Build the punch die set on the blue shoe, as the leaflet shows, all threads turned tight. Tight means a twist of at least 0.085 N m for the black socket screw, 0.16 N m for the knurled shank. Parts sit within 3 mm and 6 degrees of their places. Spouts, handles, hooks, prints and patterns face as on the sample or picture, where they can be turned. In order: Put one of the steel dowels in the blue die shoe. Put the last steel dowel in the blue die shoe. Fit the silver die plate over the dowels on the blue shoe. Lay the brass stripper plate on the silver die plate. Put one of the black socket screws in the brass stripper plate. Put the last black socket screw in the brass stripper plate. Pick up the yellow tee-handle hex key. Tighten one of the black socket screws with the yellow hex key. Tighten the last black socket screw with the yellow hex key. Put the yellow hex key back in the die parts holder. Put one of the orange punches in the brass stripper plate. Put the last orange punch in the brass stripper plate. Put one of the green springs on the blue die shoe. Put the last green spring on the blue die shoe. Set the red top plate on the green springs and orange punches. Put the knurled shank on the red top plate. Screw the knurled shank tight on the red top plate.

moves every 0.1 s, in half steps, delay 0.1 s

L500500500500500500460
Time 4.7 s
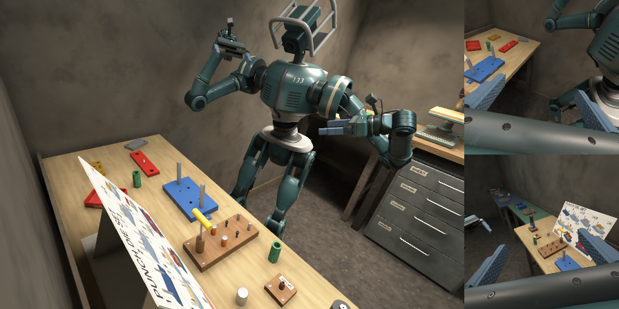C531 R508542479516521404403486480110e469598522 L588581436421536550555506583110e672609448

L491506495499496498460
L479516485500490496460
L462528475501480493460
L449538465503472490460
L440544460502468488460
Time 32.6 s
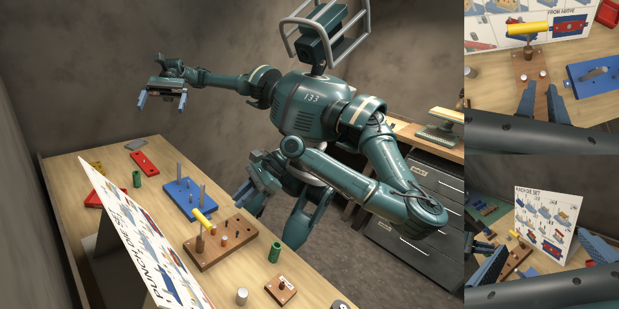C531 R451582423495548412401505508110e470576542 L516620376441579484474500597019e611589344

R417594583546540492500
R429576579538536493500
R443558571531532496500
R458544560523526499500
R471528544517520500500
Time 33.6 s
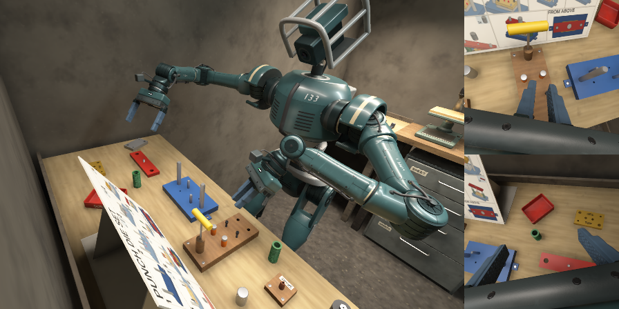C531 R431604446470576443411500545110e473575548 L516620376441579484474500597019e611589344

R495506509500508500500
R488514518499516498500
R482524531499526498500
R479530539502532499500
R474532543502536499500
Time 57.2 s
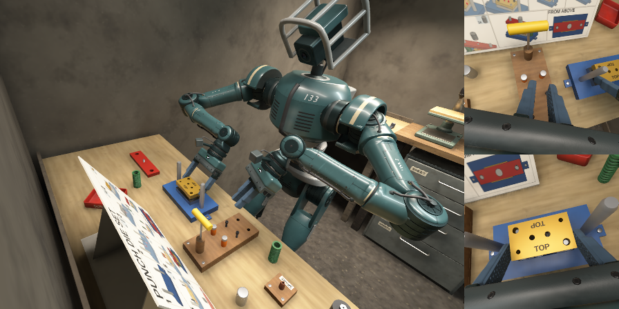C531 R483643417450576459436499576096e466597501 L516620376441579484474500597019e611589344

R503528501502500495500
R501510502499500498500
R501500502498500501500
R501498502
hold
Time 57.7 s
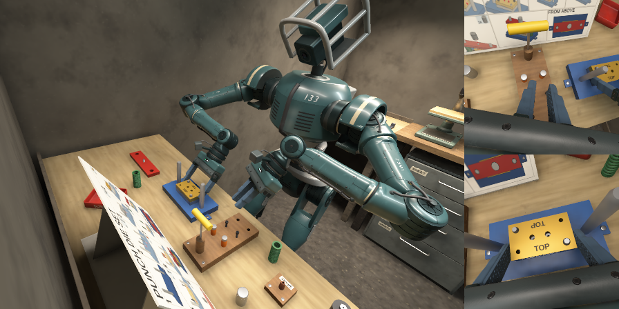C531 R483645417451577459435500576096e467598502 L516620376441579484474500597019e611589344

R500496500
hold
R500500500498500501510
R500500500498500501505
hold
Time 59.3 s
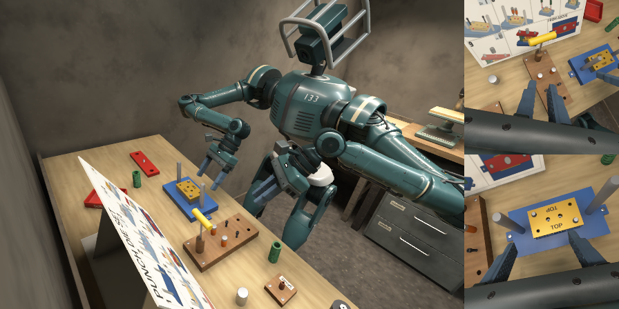C531 R497636416458584466440502580077e467595491 L528604363438579498496500600019e631579344

R594506477517516474460e525472408 L543442452500524500500
R578506459518516471461e535490417 L539446458500522500500
R553504439518516469500e537506433 L530460468500518500500
R529502423516516470500 L521472478500512500500
R505502412514514471500 L511486489500506500500
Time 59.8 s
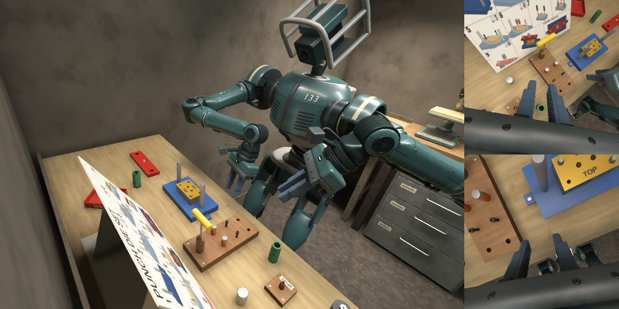C531 R517637403480597488455502589027e477591465 L538590352439579510516500599019e643573348

R492500406513512473500
R486500413512512476500
R485504426510510481500
R489516451504506488500
R491524473502502495500
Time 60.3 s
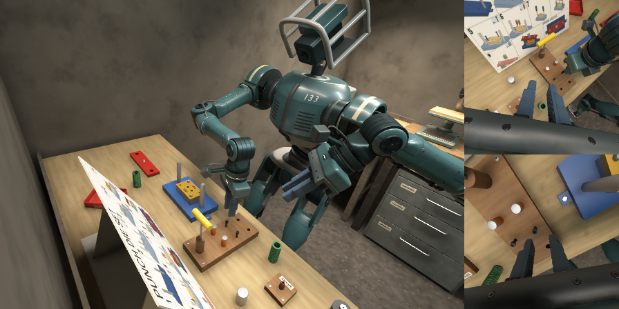C531 R515638384498600499464500593024e486590454 L539589351439579511517500599019e643573348

R494520490
R497508497498500501500
hold
hold
R498512501500502500500
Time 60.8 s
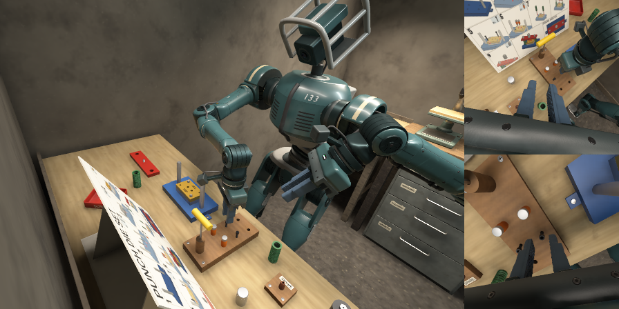C531 R514641382499600499464500593024e488591452 L539589352439579511517500599019e643573348

R498522501500504500500
R498526501
R500520500
R500512500
hold
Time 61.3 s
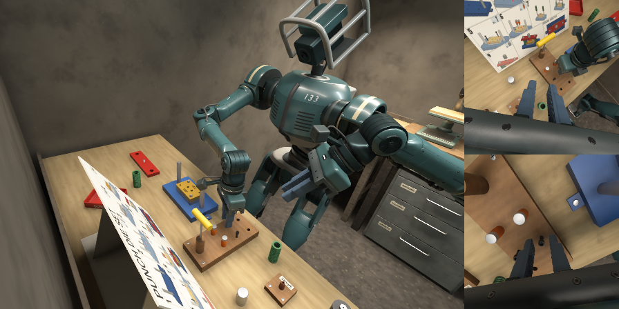C531 R514646382499600499466500594024e488593453 L539589352439579511517500599019e643573348

R500502500
R500500500500500500476
hold
hold
R500500500
hold
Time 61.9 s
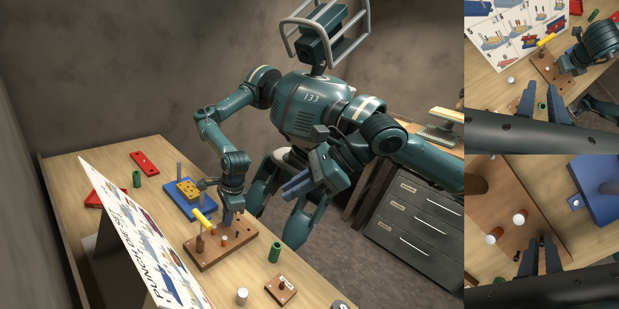C531 R514646382499600499466500594010e488593453 L539589352439579511517500599019e643573348

hold
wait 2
R500480500
R501458502
R500440504
R496432510
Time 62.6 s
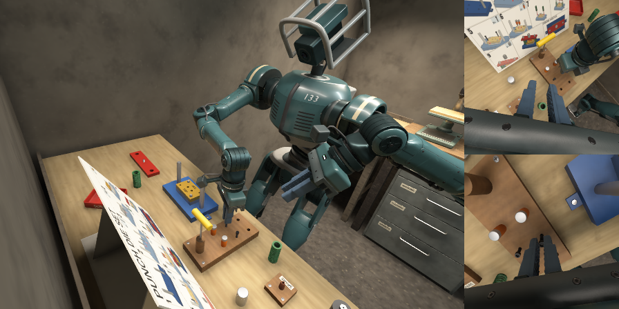C531 R514642382499600499466500594009e488591453 L539589352439579511517500599019e643573348

R484436535500502500500
R473446561500506500500e450476546
R461466579502508499500e440476565
R455482585502508499500
R448488584502508499500
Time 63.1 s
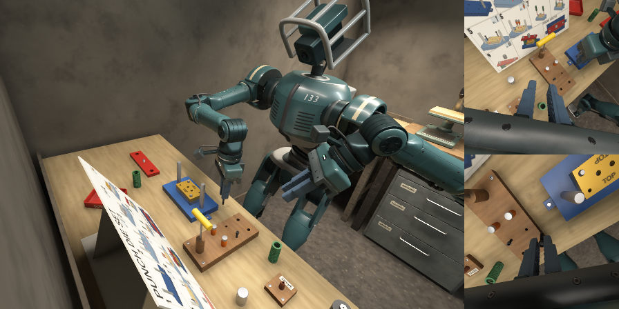C531 R509628393499600499469501595009e478584462 L539589352439579511517500598019e643573348

R439490579502508499500e452476582
R428488566502508499500e457466580
R419488555500508500500e468482576
R412488544502508499500e478492563
R409492535502506499500
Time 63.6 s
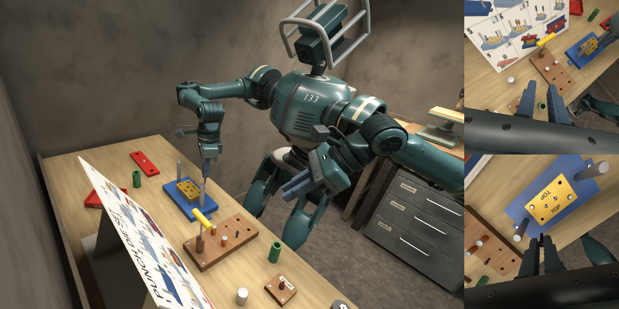C531 R491624413499600499476500597009e466580483 L539589352439579511517500599019e643573348

R416512528500506500500
R429530522500506500500
R456540514
R483538505
R498524501
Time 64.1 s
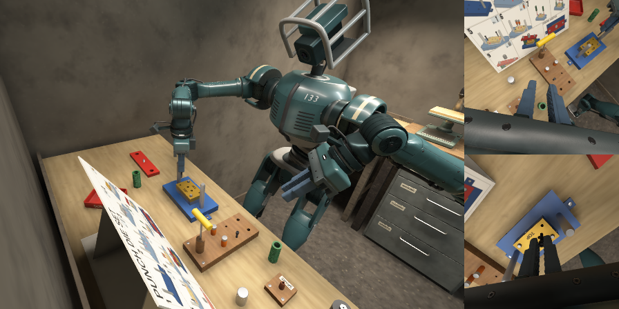C531 R472629420500600500481500598009e463581494 L539589352439579511517500599019e643573348

R500508500
hold
hold
R500508500498502501500
R500518500
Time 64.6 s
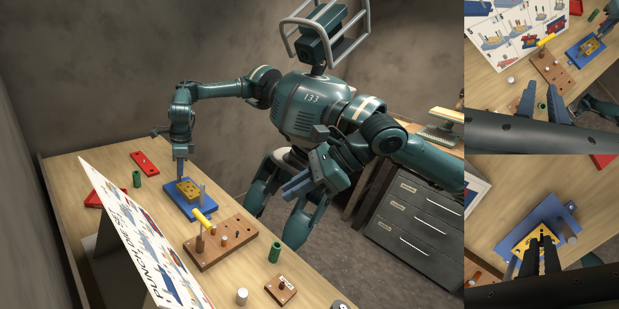C531 R471632420500600500481500598009e463582495 L539589352439579511517500599019e643573348

R500520500500502500500
R499516498
R502514499
R500514500
R500508500
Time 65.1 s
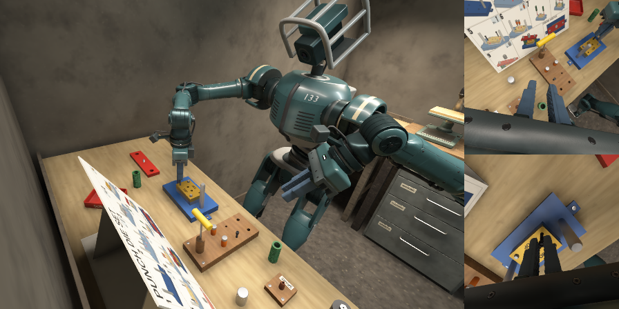C531 R472636420500600500483500598009e464584495 L539589352439579511517500599019e643573348

hold
hold
hold
R500514500
R500526500
R500532500
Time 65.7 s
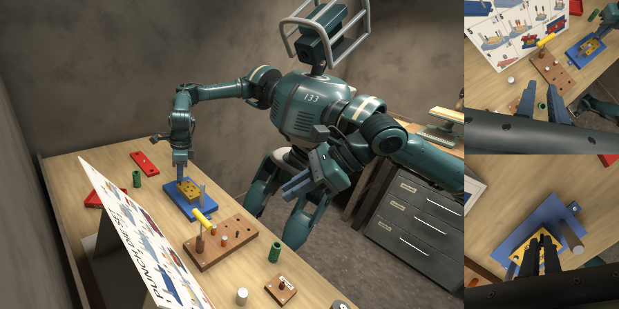C531 R471638420500600500483500598009e464585495 L539589352439579511517500599019e643573348

R500528500
hold
R500504500
R500502500
hold
R500502500500500500510
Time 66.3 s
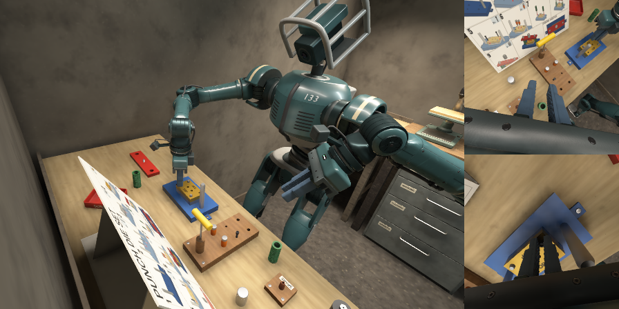C531 R472643420500600500483500598009e464587495 L539589352439579511517500599019e643573348

R500502500500500500509
hold
hold
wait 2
R500480500 L492518507497502493505
R500456500 L485540517496504484500
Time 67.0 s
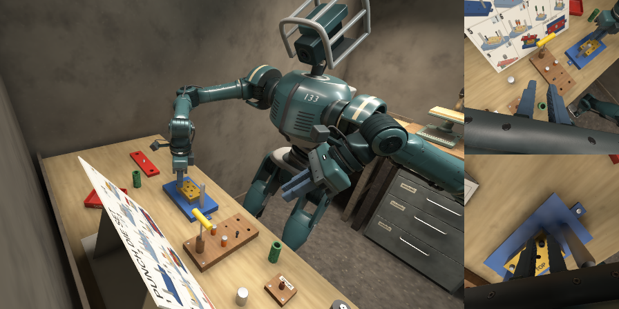C531 R472643420500600500483500598018e464587495 L539589352439579511517500599019e643573348

R498430501 L475564528495506476500
R495418504499500503500 L471578534492508471500
R480418519498498512500 L468586537491508467500e419518481
R461430536497498519500 L468588537491508467500e412516486
R442464549493498526500 L466588538491510467500
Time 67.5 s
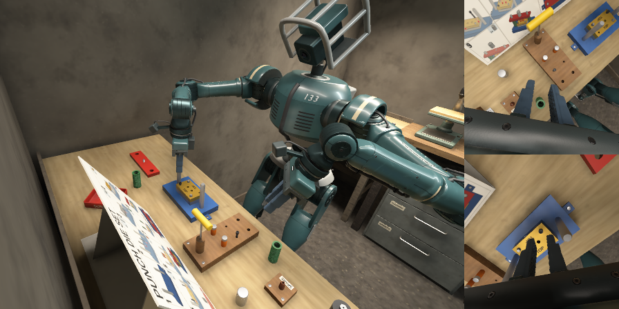C531 R470626421496600499482500598018e463579496 L532606359459591509523501597024e627577343

R431500558494496533500 L466588540493510466500
R425524561493496535500 L468586539493508466500
R424532563493496535500 L469582536491508467500
R424534563493496535500 L473572530491508473500
R428534562495496535500 L479560524494506479500
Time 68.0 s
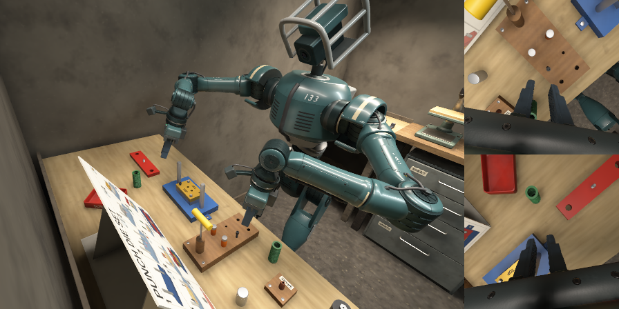C531 R452625436468594492479501598018e462578516 L524630369489599504532500595024e601583344

R431530558494496533500 L488548513497502486500
R436528554493496531500e519498568 L494538507
R449522545495496526500e517498552 L499522503
R465514531497498519500 L500508500500502500500
R483508516
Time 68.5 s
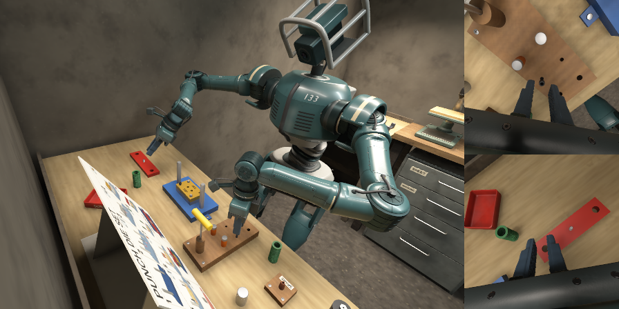C531 R434633451443581485474500597018e467579534 L521642373500600501534499594024e592588347

hold
hold
hold
L500510500
L500520500498498501500
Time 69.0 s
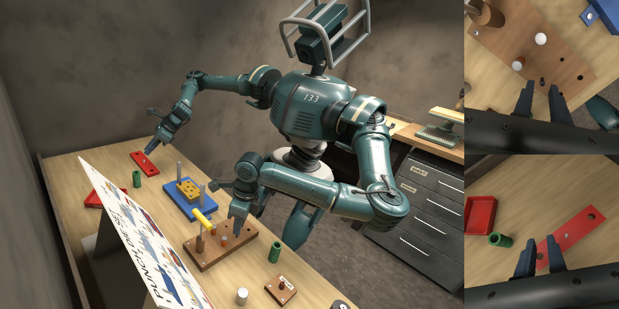C531 R432634453440579484474500597018e468579536 L521642373500600501535499594024e592588347

L500524500
L501520502
L500514500
hold
L500500500
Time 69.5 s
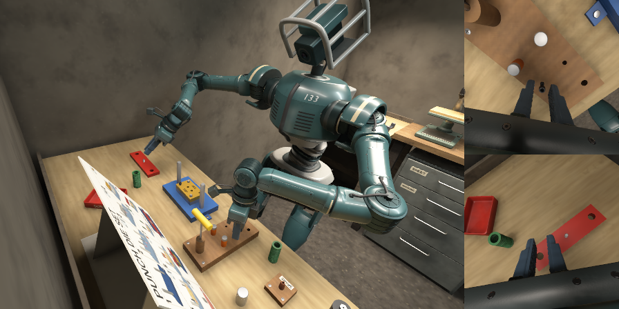C531 R432634453441579484474500597018e468579536 L521647373500600500534500594024e592590347

L501500502500500500476
L500500500
hold
hold
hold
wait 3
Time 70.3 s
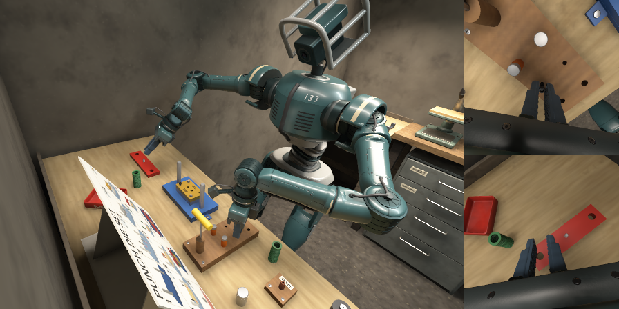C531 R432634453441579484474500597018e468579536 L521647373500600500534500594009e592590347

hold
hold
L500478500
L501454502
L499434507500498500500
L496426517502496499500
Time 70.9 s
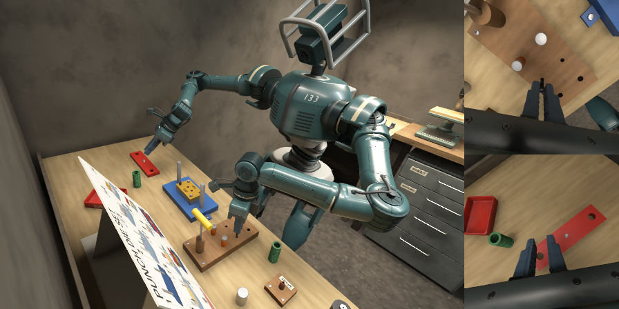C531 R432634453441579484474500597018e468579536 L521640373500600500534500594009e592588347

L488436546502488499500
L482454577500480500500
L473470593500474500500
L466480596500472500500
L453486591500470500500
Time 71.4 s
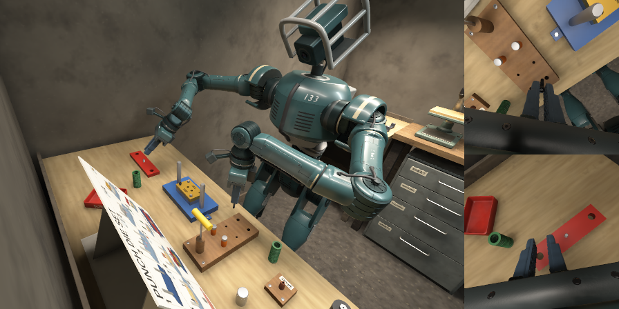C531 R432634453441579484474500597018e468579536 L516627390500600500518500598009e582583350

L436488580500470500500
L421486565500470500500
L412490553500472500500
L414506544501474502500
L425524533501478502500
